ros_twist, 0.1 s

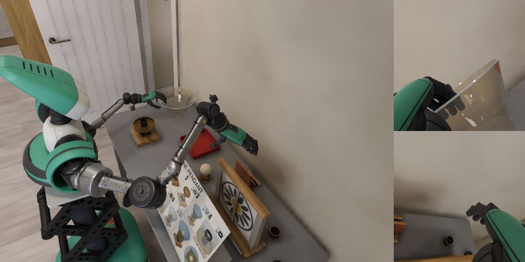R 580 -394 403, 0 1 -100, 86 -51 -1, 96, tips 15 -33 110, 21 125 111, 4 126 112, -13 127 108, -29 119 90. L 597 396 91, 69 -19 -70, -67 19 -71, 40, tips 15 -20 124, 21 -74 125, 4 -75 125, -12 -75 122, -27 -77 109. Base. Camera 102 -967 1141, 36 65 -66, 88 -47 2

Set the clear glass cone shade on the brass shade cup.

right_twist: {linear: {x: 0.000, y: 0.000, z: 0.000}, angular: {x: 0.00, y: 0.00, z: 0.00}}
right_gripper: {position: 0.096}
right_thumb: {thumb_x: 0.000, thumb_y: 0.000, thumb_z: 0.000}
right_index: {index_x: 0.000, index_y: 0.000, index_z: 0.000}
right_middle: {middle_x: 0.000, middle_y: 0.000, middle_z: 0.000}
right_ring: {ring_x: 0.000, ring_y: 0.000, ring_z: 0.000}
right_little: {little_x: 0.000, little_y: 0.000, little_z: 0.000}
left_twist: {linear: {x: 0.012, y: -0.002, z: -0.026}, angular: {x: 0.00, y: 0.00, z: 0.00}}
left_gripper: {position: 0.040}
left_thumb: {thumb_x: 0.000, thumb_y: 0.000, thumb_z: 0.000}
left_index: {index_x: 0.000, index_y: 0.000, index_z: 0.000}
left_middle: {middle_x: 0.000, middle_y: 0.000, middle_z: 0.000}
left_ring: {ring_x: 0.000, ring_y: 0.000, ring_z: 0.000}
left_little: {little_x: 0.000, little_y: 0.000, little_z: 0.000}
cmd_vel: {linear: {x: 0.000, y: 0.000}, angular: {z: 0.00}}
